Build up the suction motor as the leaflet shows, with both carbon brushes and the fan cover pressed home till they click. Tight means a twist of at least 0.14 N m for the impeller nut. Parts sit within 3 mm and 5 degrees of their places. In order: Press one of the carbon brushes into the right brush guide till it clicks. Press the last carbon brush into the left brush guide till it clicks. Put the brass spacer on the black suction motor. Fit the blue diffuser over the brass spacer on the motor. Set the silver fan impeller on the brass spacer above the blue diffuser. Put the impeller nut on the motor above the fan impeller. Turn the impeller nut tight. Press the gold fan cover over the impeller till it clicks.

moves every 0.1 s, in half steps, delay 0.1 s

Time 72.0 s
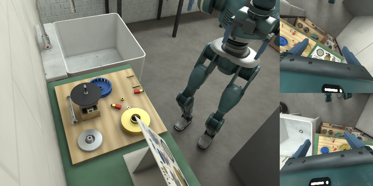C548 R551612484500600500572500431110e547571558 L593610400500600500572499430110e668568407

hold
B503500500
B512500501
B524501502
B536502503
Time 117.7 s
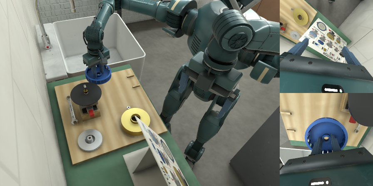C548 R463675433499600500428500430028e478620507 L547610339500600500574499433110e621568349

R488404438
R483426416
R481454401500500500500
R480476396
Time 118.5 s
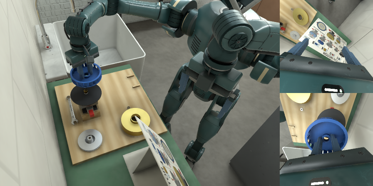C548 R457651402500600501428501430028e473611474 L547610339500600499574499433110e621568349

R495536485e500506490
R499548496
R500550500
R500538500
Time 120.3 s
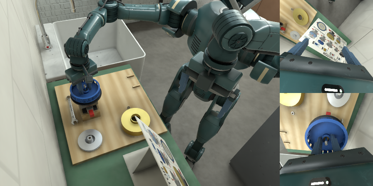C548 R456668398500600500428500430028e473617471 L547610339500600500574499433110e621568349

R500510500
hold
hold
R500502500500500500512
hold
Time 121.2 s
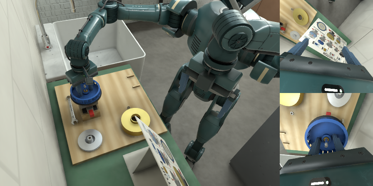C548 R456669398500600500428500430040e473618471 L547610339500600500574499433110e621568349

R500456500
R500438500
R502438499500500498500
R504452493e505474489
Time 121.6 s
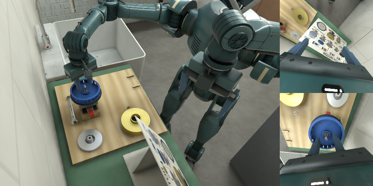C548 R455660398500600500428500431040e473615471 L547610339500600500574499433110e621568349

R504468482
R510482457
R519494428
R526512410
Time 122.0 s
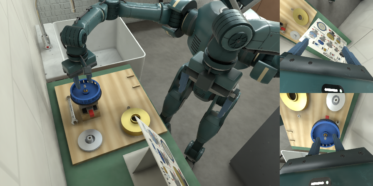C548 R457654392501600501428501430040e475611466 L547610340500600499574499433110e621568349

R526532408
R523562419
R518590434
R512606451e519542453
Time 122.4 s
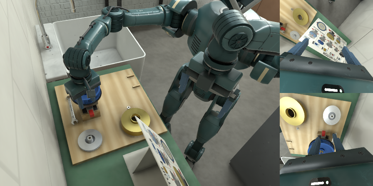C548 R462663374501600501428501430040e480613448 L547610339500600499574499433110e621568349

R509608461
R507596471
R508580477
R504558482
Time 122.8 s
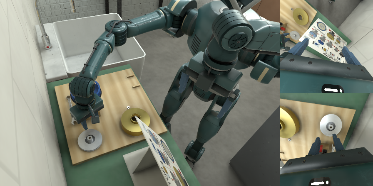C548 R464684366501600501428501430040e484623438 L547610339500600499574499433110e621568349

R503538486
R501520494
hold
hold
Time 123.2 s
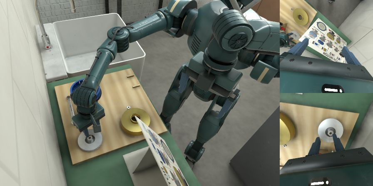C548 R465691364501600501428501430040e487628435 L547610339500600500574499433110e621568349

hold
R493512494
R486528488
R486536488
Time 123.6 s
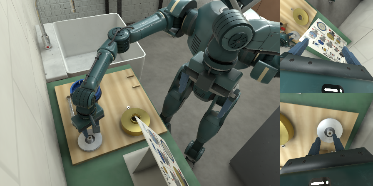C548 R464692363501600500428501431040e487629434 L547610340500600500574499433110e621568349

R490536491500500502500
R493532494
R499526498
R498514500
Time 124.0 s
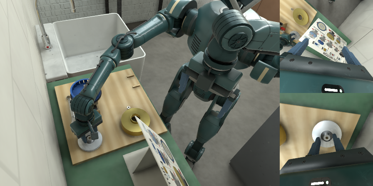C548 R462700361500600500428500430040e492633429 L547610339500600500574499433110e621568349

hold
hold
hold
R500500500500500500460
hold
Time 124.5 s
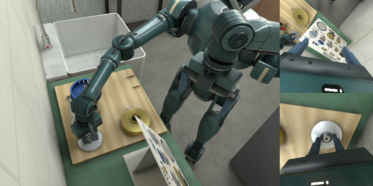C548 R462701361500600500428500430040e492634429 L547610339500600500574499433110e621568349

hold
hold
hold
hold
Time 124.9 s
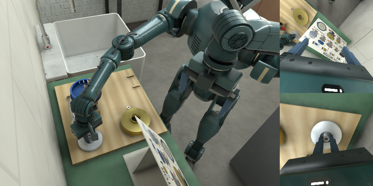C548 R462701361500600500428500430020e492634429 L547610339500600500574499433110e621568349

R500488500
R500464500
R500428498
R500396498e487444513
R500380502500498498500e487434509
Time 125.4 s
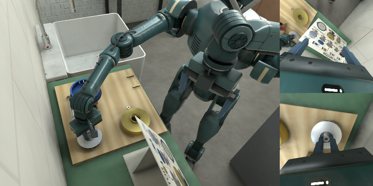C548 R462690361500600500428500430020e490627431 L547610339500600500574499433110e621567349

R499372506500494498500
R497374520500484498500
R496380536500470500500
R489396561500452500500
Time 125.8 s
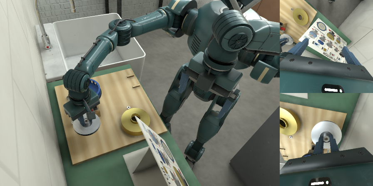C548 R462667363500600500432500427020e488617433 L547610339500600500574500433110e621568349

R484424585500432498500e458462591
R480452600500418498500
R482480603500416498500
R485496595500422498500
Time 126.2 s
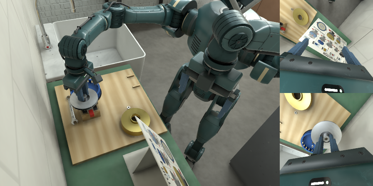C548 R459650379500600500471500404020e479609450 L547610339500600500574500433110e621568349

R487506579500434498500
R491514555502452500500
R494522534502472500500
R498520516500486500500
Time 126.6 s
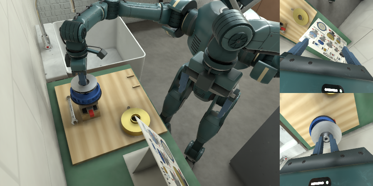C548 R456651396500600500518500402020e474611467 L547610340500600500574500433110e621568349

R499510506
hold
hold
hold
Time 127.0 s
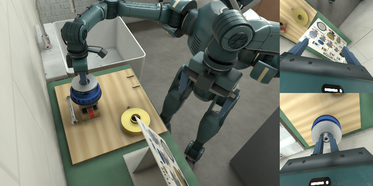C548 R456653398500600500524500403020e474612470 L547610339500600500574499433110e621568349

hold
R500502500
R498504500
R496508501
R498510501
R500510500
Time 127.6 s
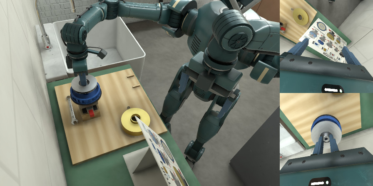C548 R455654398500600500524500403020e474613470 L547610339500600500574499433110e621568349

R500510500
R500510500
R500512500
R500512500502500500500e500496498
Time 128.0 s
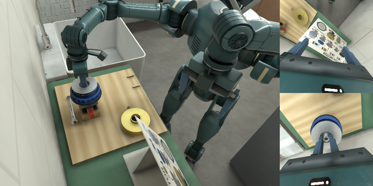C548 R455657398500600500524500403020e474614470 L547610339500600500574499433110e621568349

R500510500
R500508500
R500510500
R500512500
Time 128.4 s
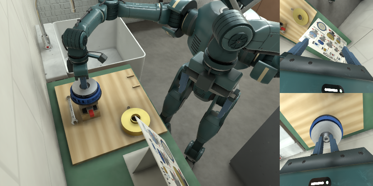C548 R456659398500600501524501403020e474614470 L547610339500600500574499433110e621568349

R500512500
R500510500
R500510500
R500510502
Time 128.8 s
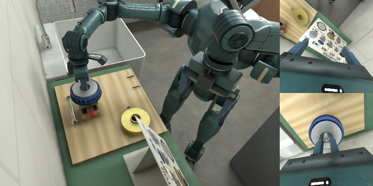C548 R455661398500600501524501403020e473615470 L547610339500600500574499433110e621568349

R500512502
R500510500
R500506500
hold
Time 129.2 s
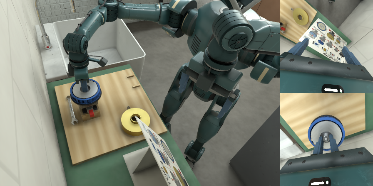C548 R456663398500600500524500403020e473616470 L547610339500600500574499433110e621568349

hold
R500504500500500500510
hold
hold
hold
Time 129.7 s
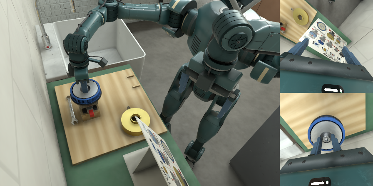C548 R456664398500600500524501403030e473616471 L547610339500600500574499433110e621568349

R500488500
R500468500
R500456500
R504458501500498498500
